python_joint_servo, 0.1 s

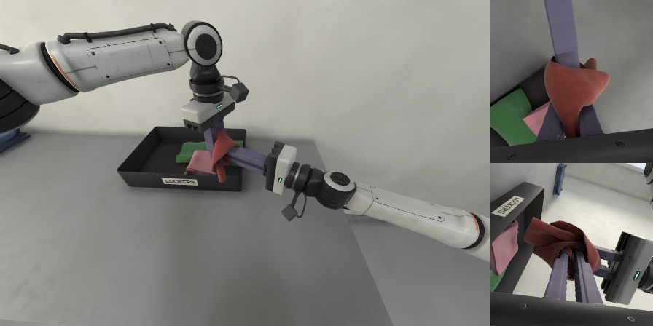R joints 61 42 -80 115 161 4 168, 476 86 245, 38 92 0, -13 5 99, 11. L joints 106 27 -93 86 104 -95 -54, 494 118 213, 0 0 -100, -92 39 0, 17. Torso joints 339. Base. Head 6 43. Camera 153 8 514, 73 7 -68, 10 -100 0
right.servo_j([1.070, 0.726, -1.393, 2.013, 2.807, 0.071, 2.937])
right.gripper.move(0.011)
left.servo_j([1.844, 0.474, -1.620, 1.503, 1.808, -1.660, -0.941])
left.gripper.move(0.017)
torso.move(0.339)
base.move(0.000, 0.000, 0.000)
head.move(0.099, 0.750)

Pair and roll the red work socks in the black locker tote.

right.servo_j([1.068, 0.720, -1.391, 2.010, 2.808, 0.082, 2.937])
right.gripper.move(0.012)
left.servo_j([1.844, 0.477, -1.621, 1.518, 1.805, -1.655, -0.935])
left.gripper.move(0.009)
head.move(0.101, 0.749)
